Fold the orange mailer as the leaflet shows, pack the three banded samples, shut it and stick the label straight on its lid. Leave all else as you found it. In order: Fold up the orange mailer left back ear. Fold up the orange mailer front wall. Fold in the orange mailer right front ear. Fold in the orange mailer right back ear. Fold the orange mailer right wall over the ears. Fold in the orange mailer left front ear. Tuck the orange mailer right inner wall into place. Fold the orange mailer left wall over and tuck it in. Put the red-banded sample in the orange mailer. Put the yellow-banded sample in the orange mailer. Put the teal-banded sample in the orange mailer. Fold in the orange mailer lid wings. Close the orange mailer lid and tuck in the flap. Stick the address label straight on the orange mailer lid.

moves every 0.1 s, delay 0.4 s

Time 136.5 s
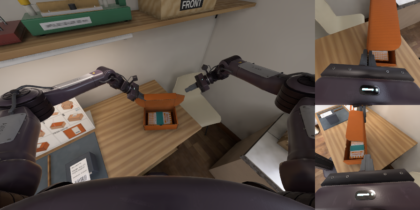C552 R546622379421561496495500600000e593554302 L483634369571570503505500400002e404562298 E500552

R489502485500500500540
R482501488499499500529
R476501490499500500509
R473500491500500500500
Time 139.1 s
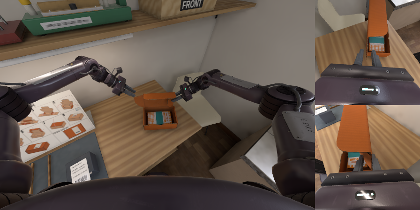C551 R525636372422562496494500600017e595561301 L462621372571570504505500400024e397555294 E500552

L502509496
hold
hold
hold
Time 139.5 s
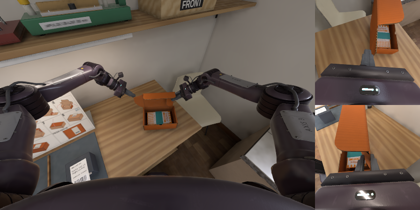C552 R525636372422562495495501600017e594561301 L463635374571570503504499400000e403560298 E500552

hold
hold
hold
hold
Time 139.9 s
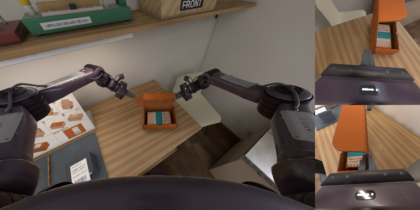C552 R525636372422562495495501600005e594561301 L463635375571570503505500400000e403561298 E500552

hold
R499497498
R499496497
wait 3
L501499491500501500500
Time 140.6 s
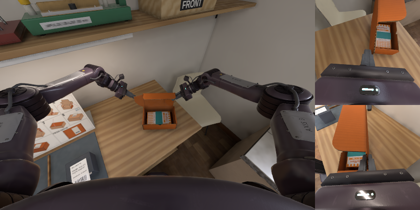C552 R525636372422562495495500600005e595561301 L463635374571571503505500400000e403561298 E500552

L502499484500502500500
L506500479500502500500e491499493
L511500478
L517499481
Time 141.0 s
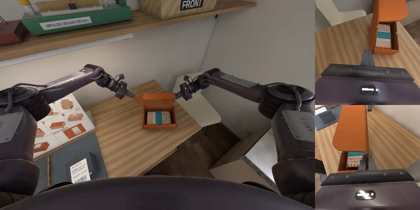C552 R525635371422562495495500600005e595561301 L463635374571571503505500400000e402561297 E500552

L521499485
L523499490
L523498495
L521496498
